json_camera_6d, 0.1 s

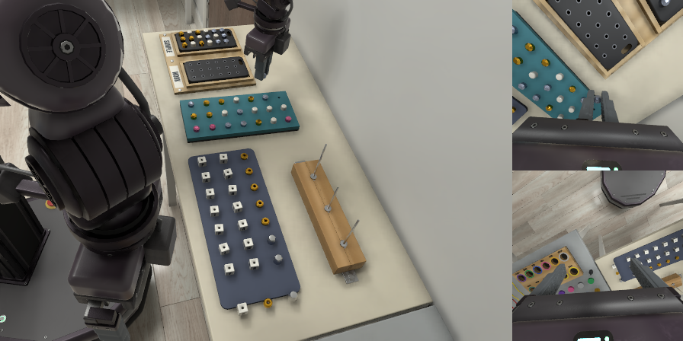R -128 112 442, -12 59 80, 9 -80 60, 110. L 13 -224 954, -11 59 80, 50 -66 56, 11. Base. Camera 693, 12 -59 -80
{"right": {"position": [-0.128, 0.112, 0.442], "rotation": [-0.989, -0.140, -0.046, 0.085, -0.798, 0.596], "gripper": 0.110}, "left": {"position": [0.013, -0.224, 0.954], "rotation": [-0.859, -0.464, 0.217, 0.499, -0.664, 0.557], "gripper": 0.011}, "base": [0.000, 0.000, 0.000]}

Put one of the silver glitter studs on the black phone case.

{"right": {"position": [-0.128, 0.112, 0.442], "rotation": [-0.989, -0.140, -0.046, 0.085, -0.798, 0.596], "gripper": 0.110}, "left": {"position": [-0.018, -0.243, 0.966], "rotation": [-0.867, -0.456, 0.202, 0.483, -0.668, 0.566], "gripper": 0.000}, "base": [0.000, 0.000, 0.000]}
